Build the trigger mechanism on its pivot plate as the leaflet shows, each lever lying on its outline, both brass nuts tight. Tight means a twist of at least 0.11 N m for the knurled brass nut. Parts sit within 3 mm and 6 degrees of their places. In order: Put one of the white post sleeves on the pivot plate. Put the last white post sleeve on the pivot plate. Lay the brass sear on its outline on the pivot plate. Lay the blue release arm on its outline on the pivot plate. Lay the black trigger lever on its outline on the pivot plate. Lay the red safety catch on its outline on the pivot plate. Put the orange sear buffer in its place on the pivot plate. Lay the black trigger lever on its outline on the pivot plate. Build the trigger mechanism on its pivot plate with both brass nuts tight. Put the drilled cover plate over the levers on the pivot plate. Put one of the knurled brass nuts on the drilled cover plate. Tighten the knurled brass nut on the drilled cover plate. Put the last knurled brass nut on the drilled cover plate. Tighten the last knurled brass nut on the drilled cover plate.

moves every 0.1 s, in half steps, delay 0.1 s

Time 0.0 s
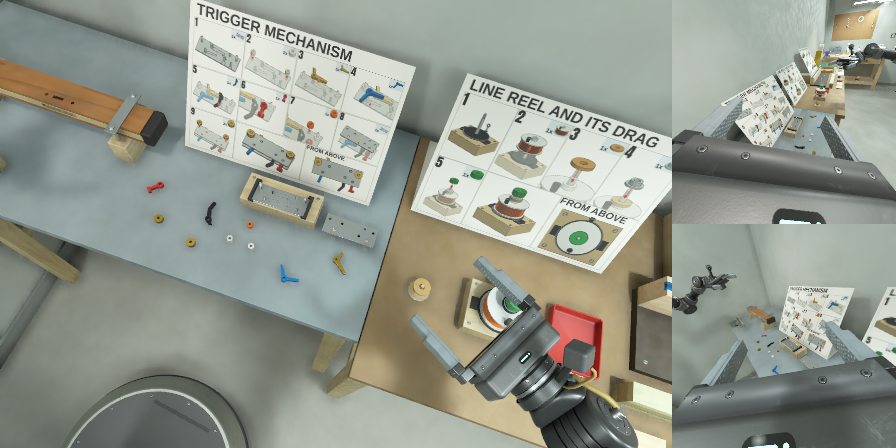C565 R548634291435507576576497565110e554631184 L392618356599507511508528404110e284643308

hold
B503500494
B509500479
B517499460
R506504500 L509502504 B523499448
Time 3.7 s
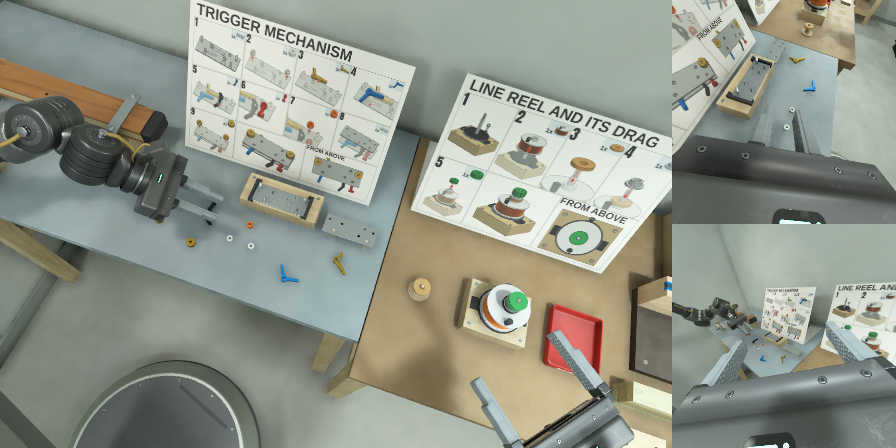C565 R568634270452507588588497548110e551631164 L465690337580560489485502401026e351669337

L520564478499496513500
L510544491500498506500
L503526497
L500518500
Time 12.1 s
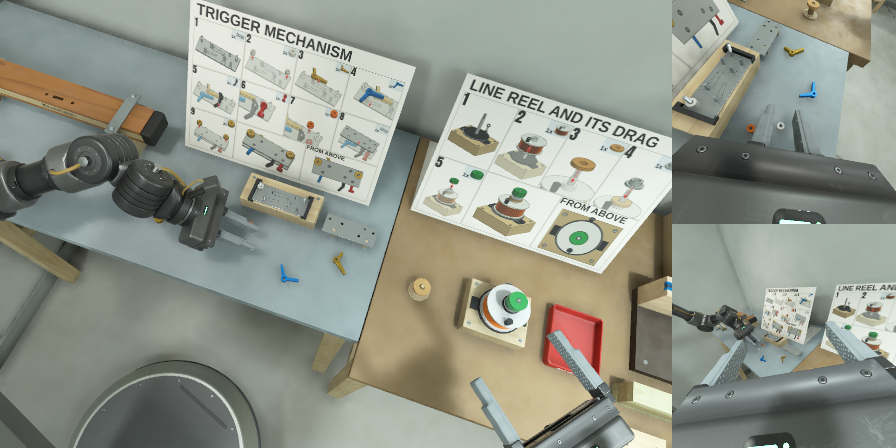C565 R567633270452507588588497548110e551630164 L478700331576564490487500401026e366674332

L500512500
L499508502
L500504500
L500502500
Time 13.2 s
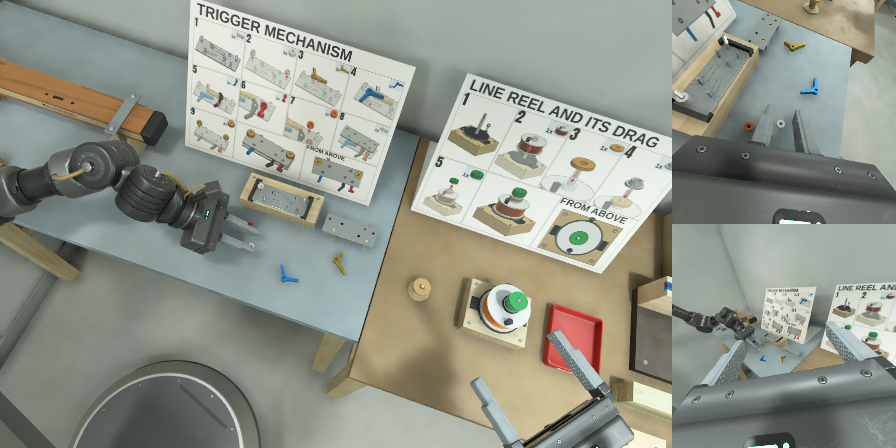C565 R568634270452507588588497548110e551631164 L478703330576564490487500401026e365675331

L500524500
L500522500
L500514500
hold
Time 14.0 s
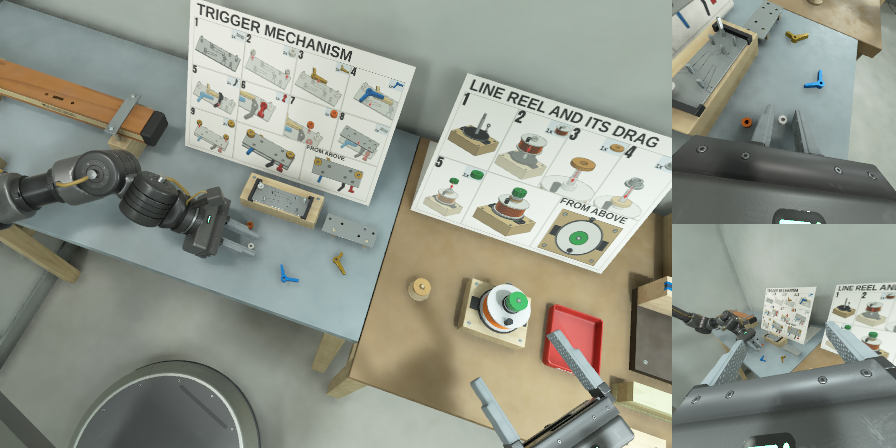C565 R568634270452507588588497548110e551631164 L478707331576564490486500401021e364676329

hold
hold
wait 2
L500488500
L502476501
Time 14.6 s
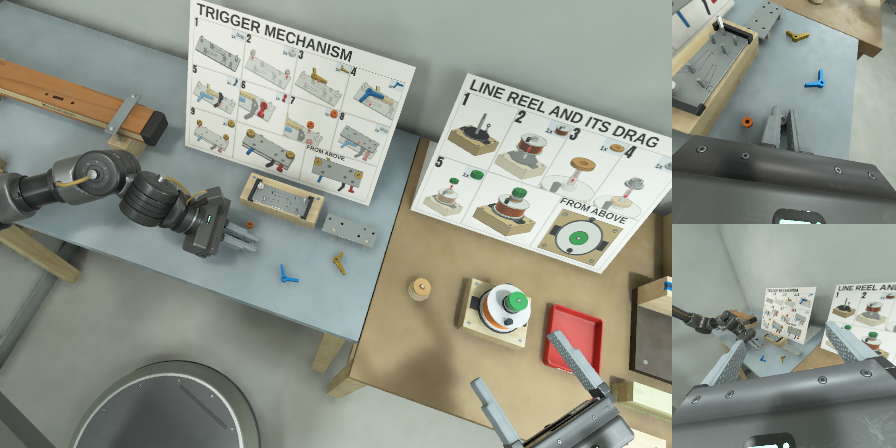C565 R568634270452507588588497548110e551631164 L478707331576564490487500401010e364676330

L513456510500502500500
L527444522500506500500
L546442539500510500500e565462547
L561450552500512500500
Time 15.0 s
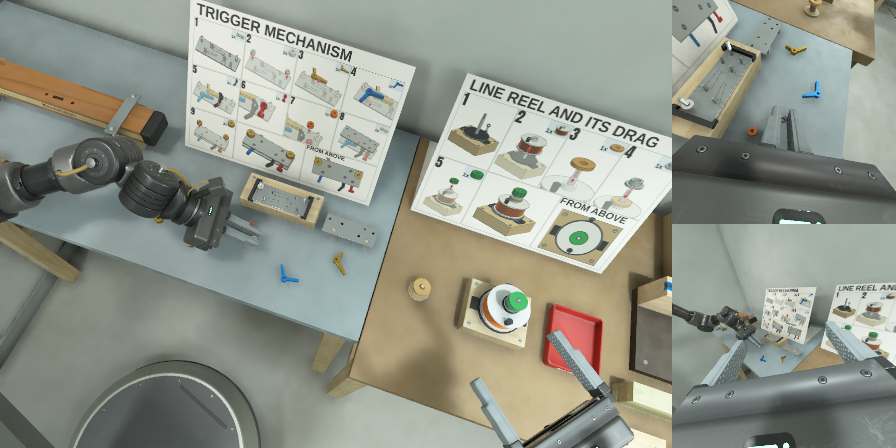C565 R567633270452507588588497548110e551631164 L482698334576564488484501401010e372671337

L572456561500514500500
L574462562500514500500
L567470557500514500500
L557480550500512500500
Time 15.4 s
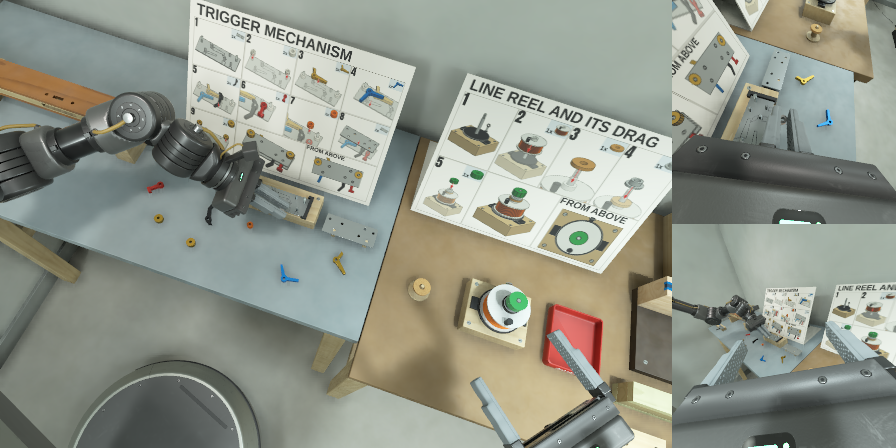C565 R568634271452507588588497548110e551631164 L496690345575563480475500403010e388659346

L539494536500508500500
L522508520
L508516508
L501512503
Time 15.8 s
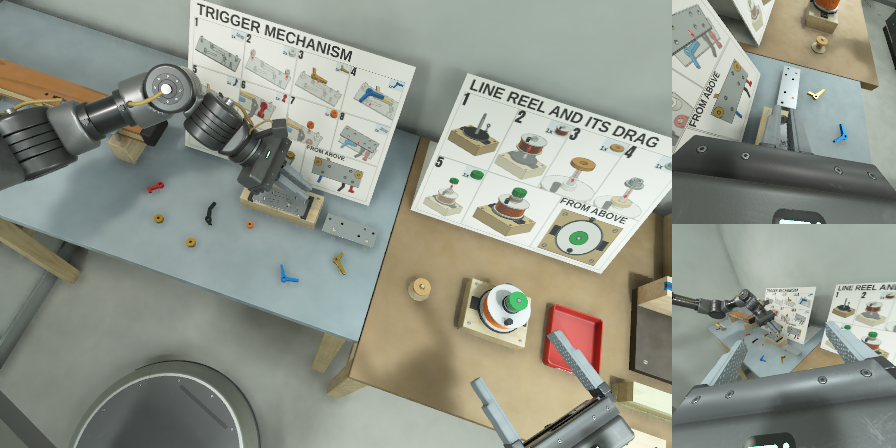C565 R568634271452507588588497548110e551631164 L504689352573564476470500405010e395654348

L500510500
L500506500
hold
L500502500
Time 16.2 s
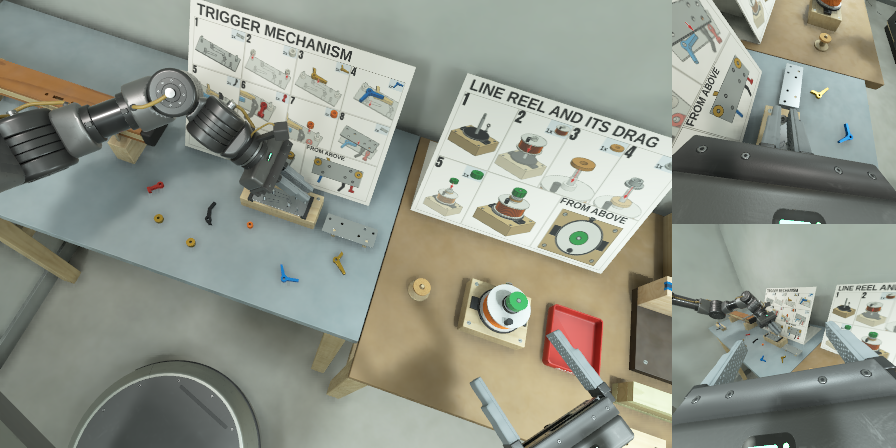C565 R568634270452507588588497548110e551631164 L504691352574564477470500405010e395654347

hold
L498500499
hold
hold
hold
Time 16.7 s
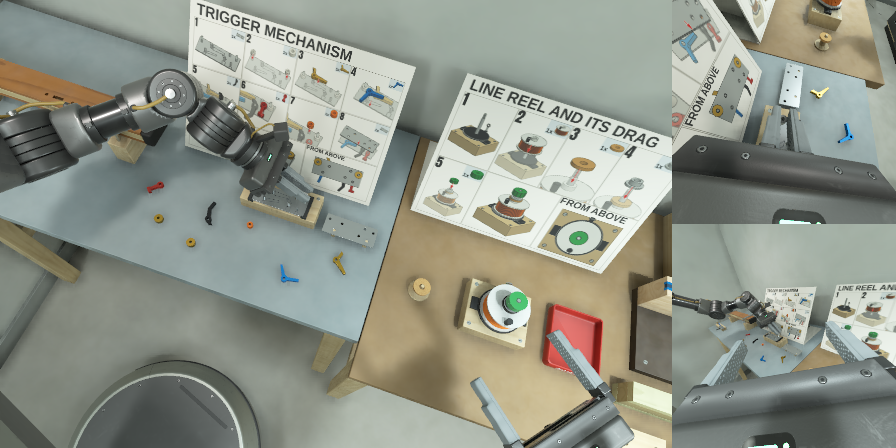C565 R568634270452507588588497548110e551631164 L504691352574564477470500405010e395654347

hold
L500502500
L498504499
L498504499
L500504500
L500504500
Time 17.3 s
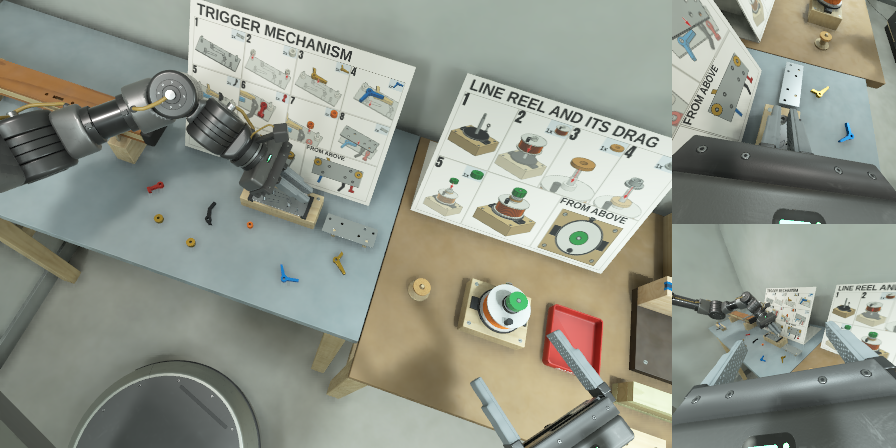C565 R568634270452507588588497548110e551631164 L504692352574564477470500405010e395654347

hold
L500504500
hold
L500504500
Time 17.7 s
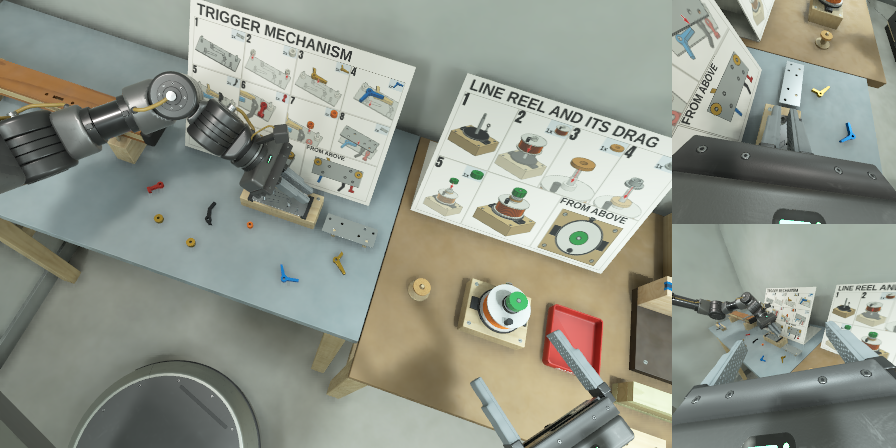C565 R568634270452507588588497548110e551631164 L504693352574563477470500405010e395655347

L498504499
L498508499
L500510500
L500512500
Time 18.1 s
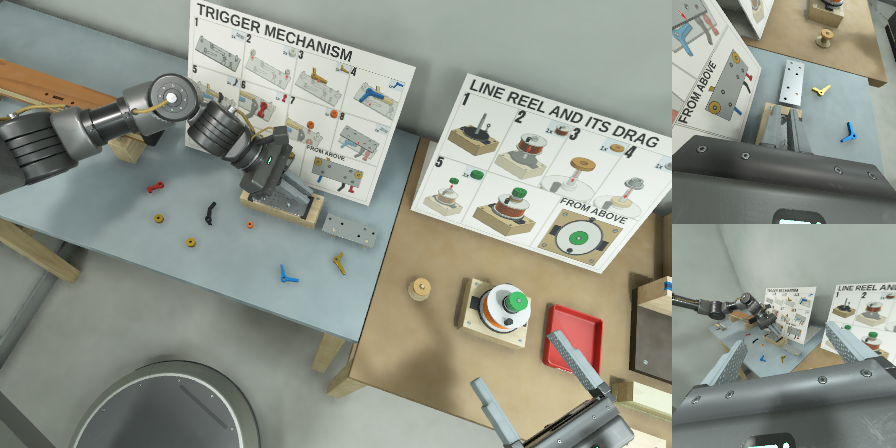C565 R568634270452507588588497548110e551631164 L504694352574563477470500405010e395655347

L500512500
L500512500
L500512500
L498512499
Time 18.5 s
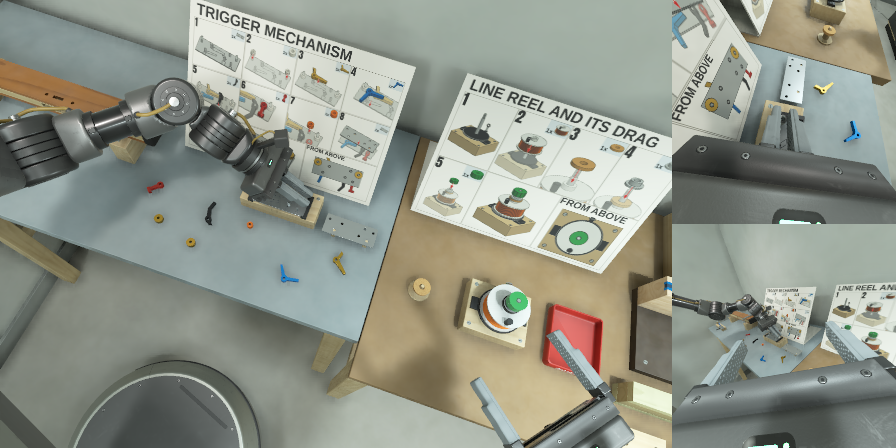C565 R568634270452507588588497548110e551631164 L504697352574564477470500405010e395656346

L498508499
hold
hold
L500502500500502500515
L500502500500502500504
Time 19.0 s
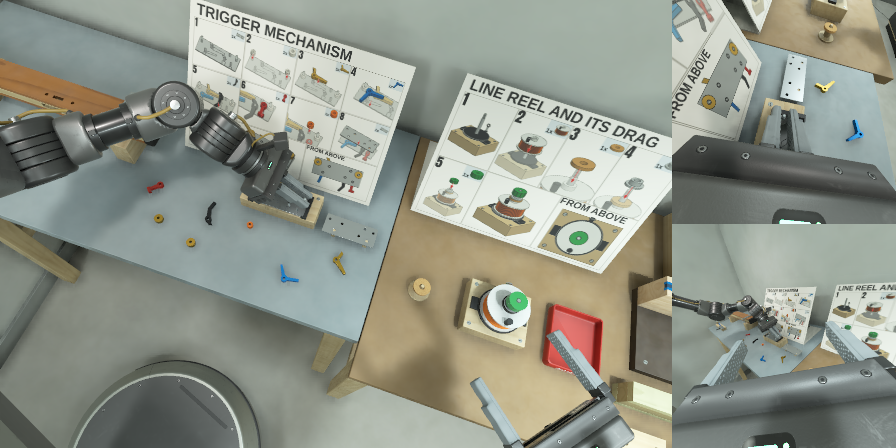C565 R567634270452507588588497548110e551630164 L504698352574563477470500405010e395656346

hold
hold
L499500497
hold
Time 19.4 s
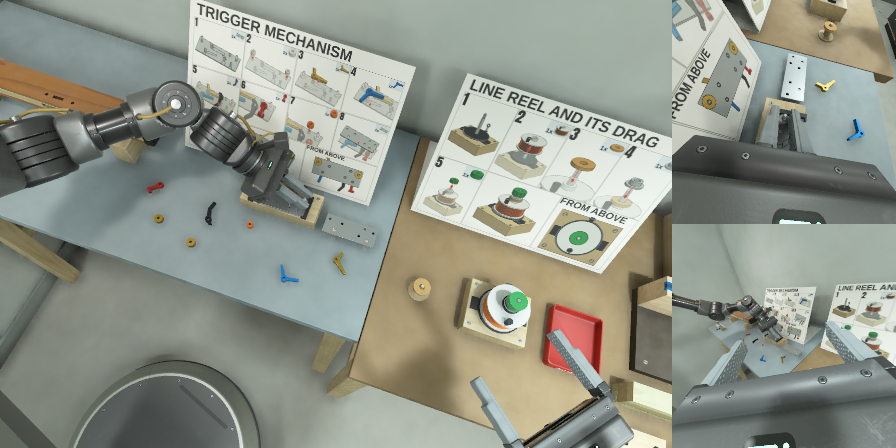C565 R567634270452507588588497548110e551631164 L503698352574563476469500405014e395656346

R497504503498502499500 L500492500
R492510510496504498500 L499484502e503500499
R482522523493510497500 L495464502500498500500
R472534536489518495500 L486444503
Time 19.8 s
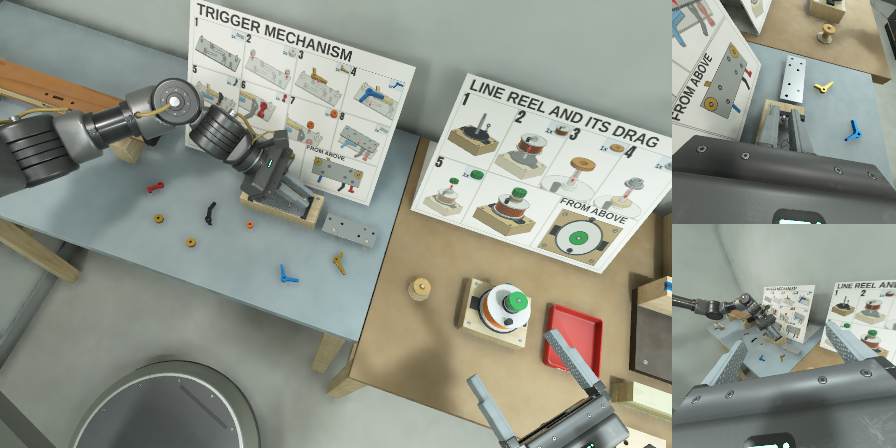C565 R566636273455510589589497545110e550632164 L503695352574563476470500405014e395656346

R462546545485526494460 L468430508500496500512
R456554553481530494460 L444428513500492500500
R454558557479532493460 L425434518500490500500
R454558559478532495460 L415440521499490502500
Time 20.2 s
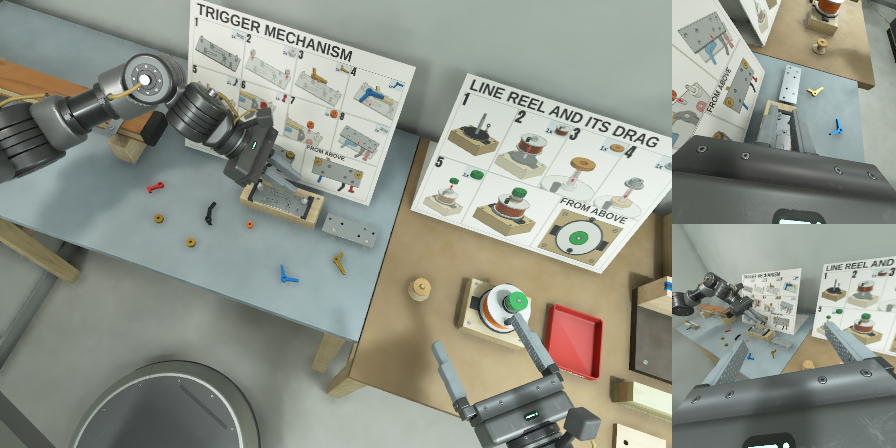C565 R558646283474523594596498528093e546641163 L494681354575563481475500403026e386654351

R458562563478532495460 L413444522499488502500e417478532
R468568567477532497460 L411448521500488500500e406466537
R474572572477532499460 L409452520500488500500e401460534
R473574573478532500468 L408454522498488499500
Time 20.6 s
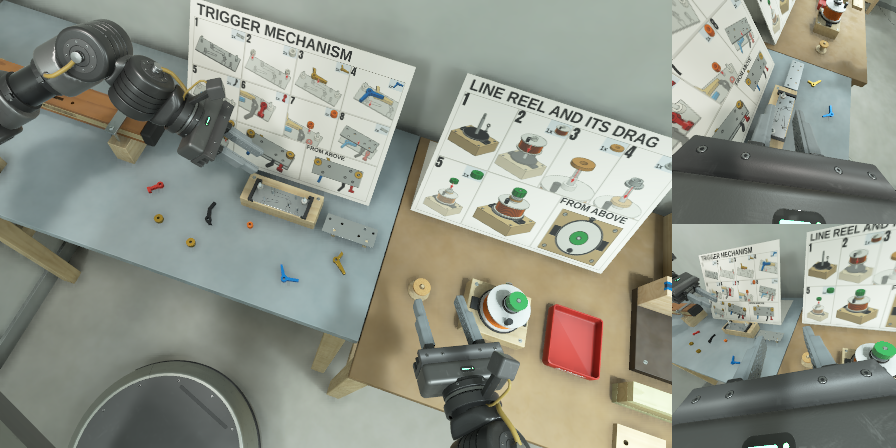C565 R551660296495537593600499506037e543652174 L476670358576564488483501401026e368648357

R467572573478532501500 L408454522497488501500e406458521
R458568569478534501500 L408452522499488502500e403448520
R449562563477534503500 L413454522500490500500
R443556554477532503500e455550601 L421458519500492500500
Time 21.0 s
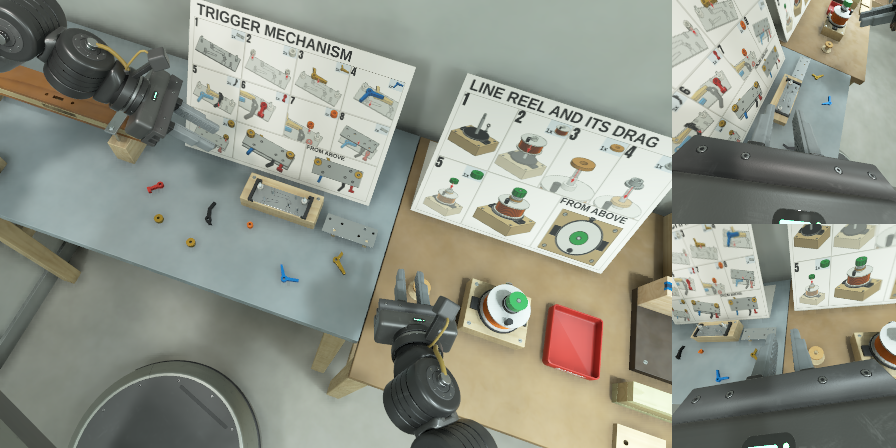C565 R542675312517553583598499480020e537663192 L455659363577564495493501400026e349639361

R439552546478532506500 L435468514500492500500
R438548539480532507500 L457478510
R442552539479532509500 L478490506499498502500
R450558546479532509500 L492496503
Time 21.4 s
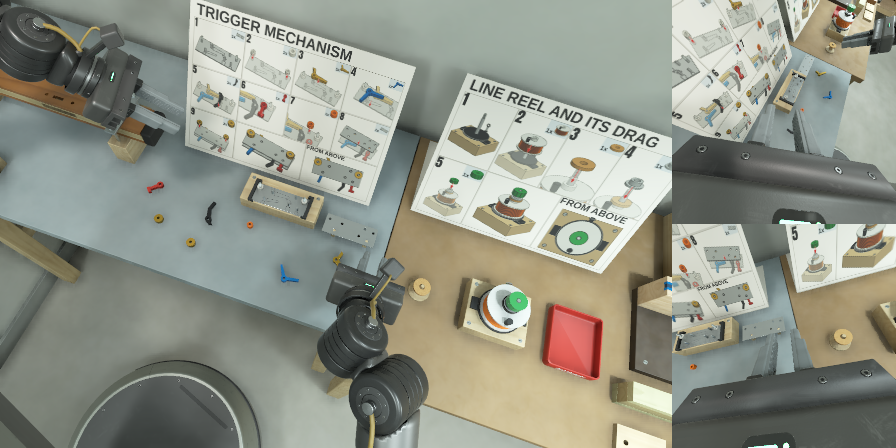C565 R531684319529563572593500462020e527671211 L447655365577564497496501400026e340635360

R457566551481530509500
R463570547483528510500
R472562536488522508500
R483546519494512504500 L501498498
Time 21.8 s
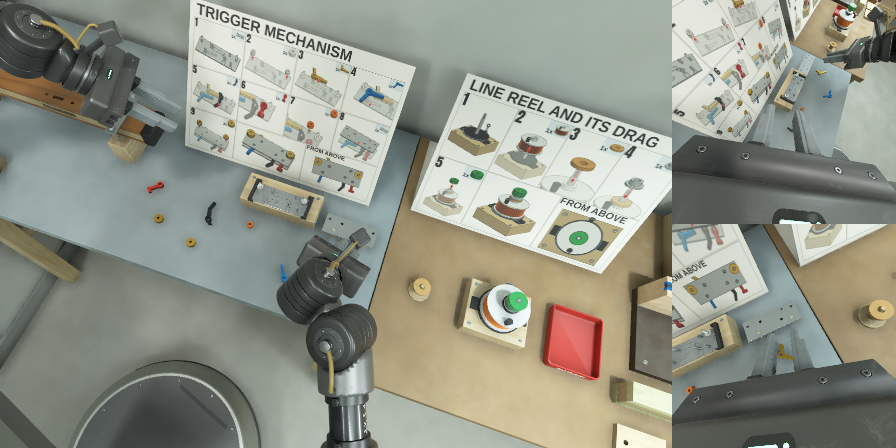C565 R523697329537573557583500445020e522671226 L447655366576565497496500400026e339634360

R495528507497504501500
R500520500
R501514498
R498508499500500500500
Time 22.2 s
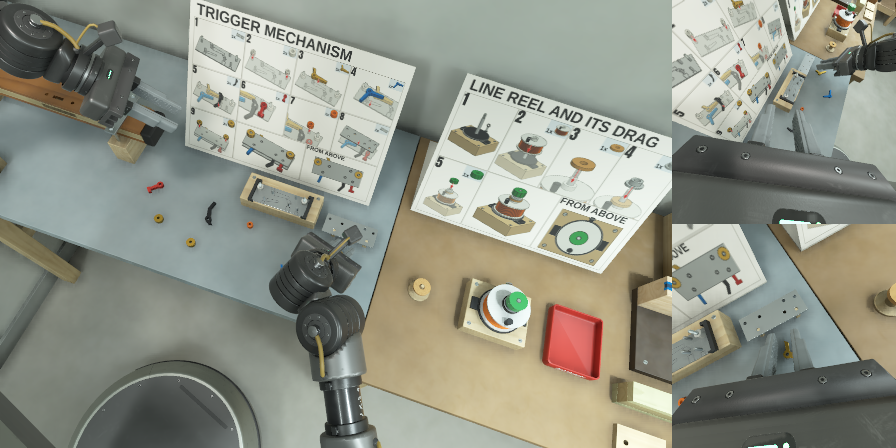C565 R523702329538574555582500443020e524669227 L447655365576565497496500400026e340634360

R497504501
hold
hold
hold
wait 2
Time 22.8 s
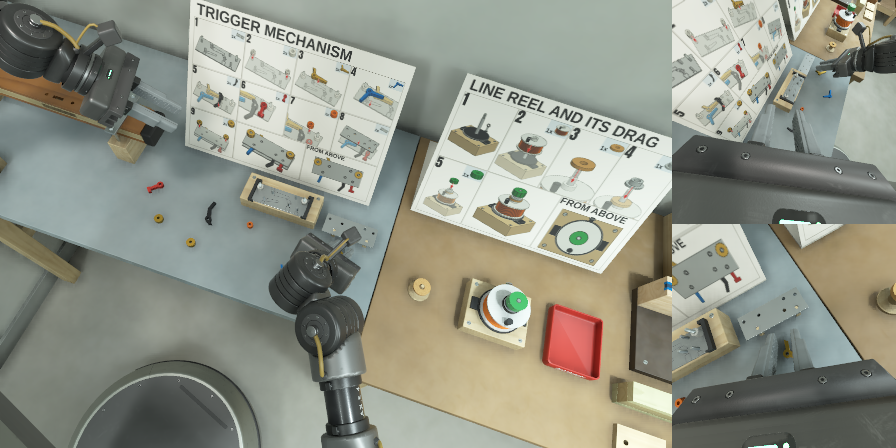C565 R522703329538574555582500443020e524669227 L447655365576565497496500400026e340634360

R500504500
R501510498
R503518499
R501522498500498500500
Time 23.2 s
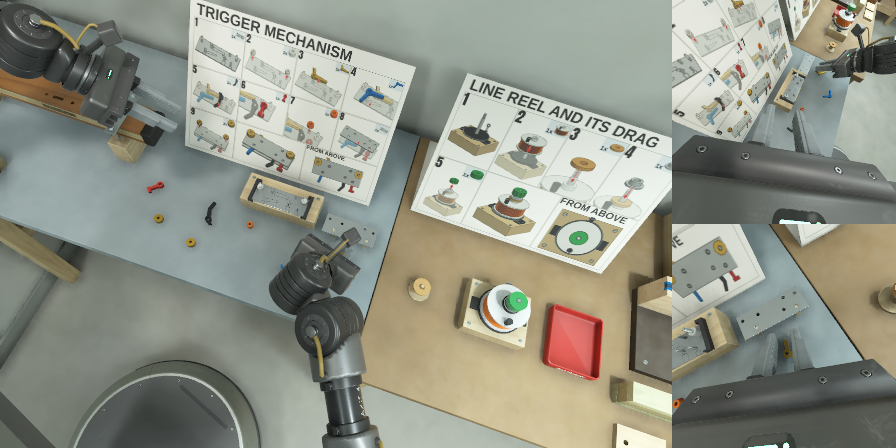C565 R523705329538574555582500443020e525668227 L447655365576565497496500400026e340634360

R500520500
R500514500
hold
R500502500
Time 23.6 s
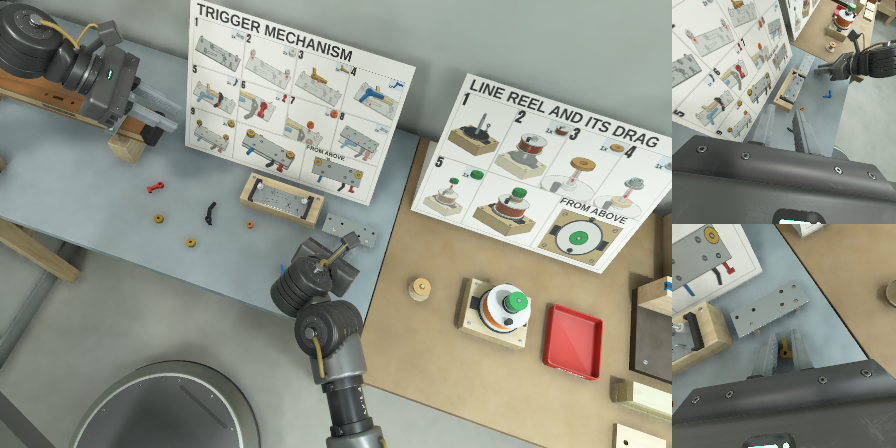C565 R523708329538574555583500444020e527667226 L447655365576565497496500400026e340634360

hold
R500500500500500500480
hold
hold
hold
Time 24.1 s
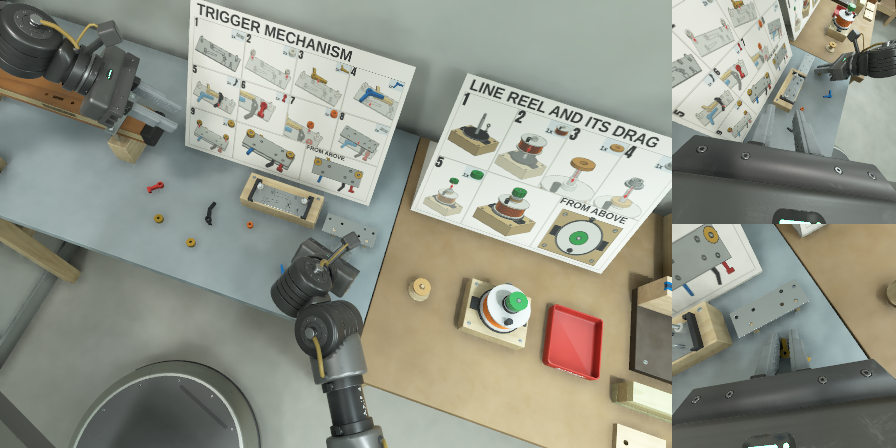C565 R523708329538574555583500444005e527667226 L447655365576565497496500400026e340634360

hold
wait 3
R498488499
R497474501
R483458515500492500500
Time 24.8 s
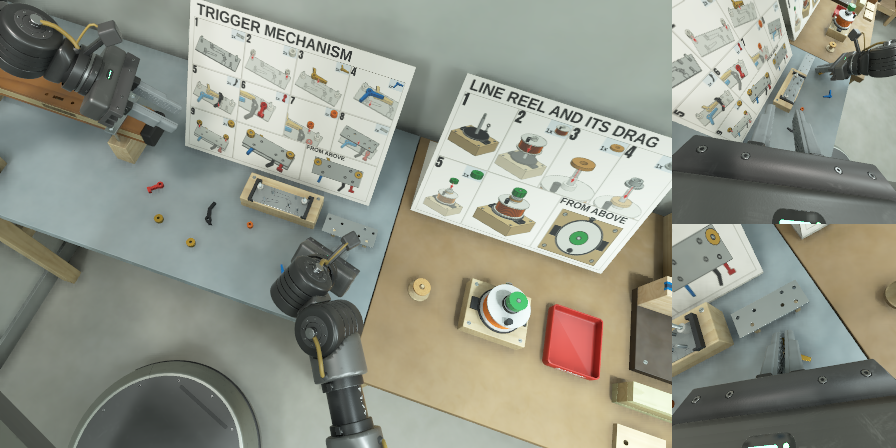C565 R522705330538574555583500444005e526668227 L447655365576565497496500400026e340634360

R466448529500480500500
R451452544500470500500
R441462553500466500500
R437470558500464500500
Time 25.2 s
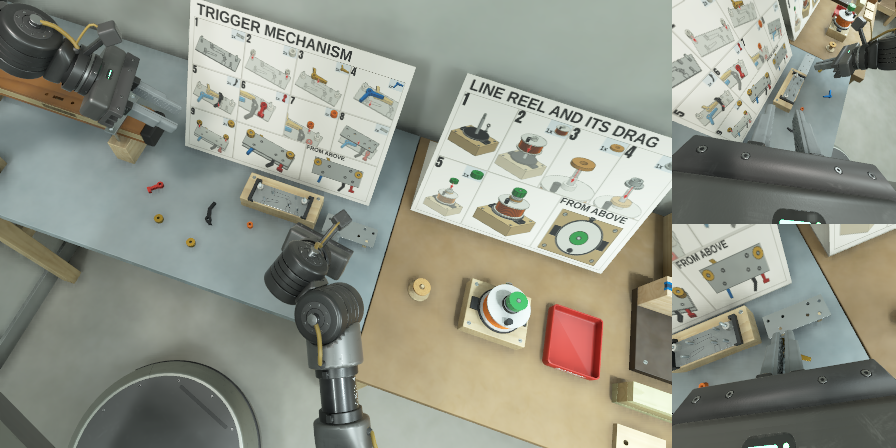C565 R513696338527574561592500460005e519670234 L447655365576565497496500400026e340634360

R437476558500462500500
R437480556500462500500e475488555
R435480557500462500500e477482555
R433484556499462502500e479476554
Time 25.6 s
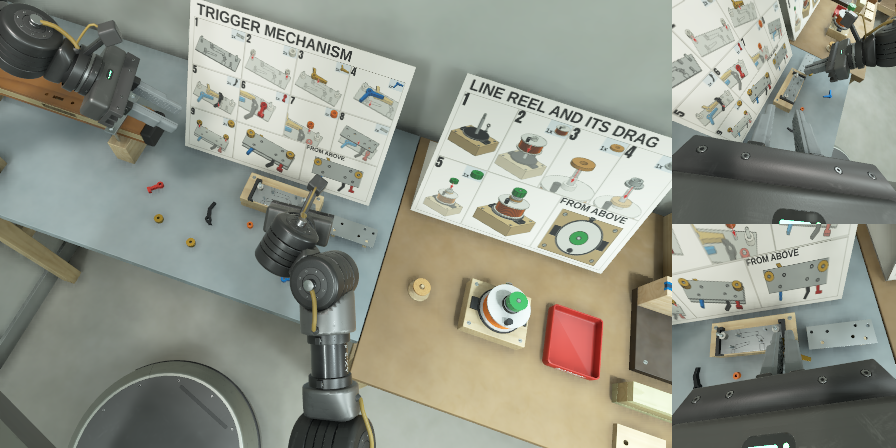C565 R500692349510574566599500485005e514667245 L447655365576565497496500400026e340635360

R435486555500462500500e486468555
R441492551500464500500e488470549
R448498545500468500500
R463506532501478503500
